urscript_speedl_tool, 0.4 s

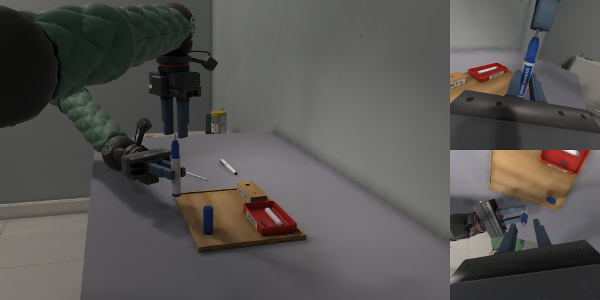R -100 207 922, 1 100 -1, 71 -1 -70, 35. L -104 300 926, 71 0 -71, -71 0 -71, 18. Camera 411, 0 26 97, 100 -1 0

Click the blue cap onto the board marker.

speedl(in_tool([-0.002, 0.106, 0.030, 0.00, 0.00, 0.00]), a=5) # right
rq_move(163) # right
speedl(in_tool([0.000, 0.000, -0.001, 0.00, 0.00, 0.00]), a=5) # left
rq_move(255) # left
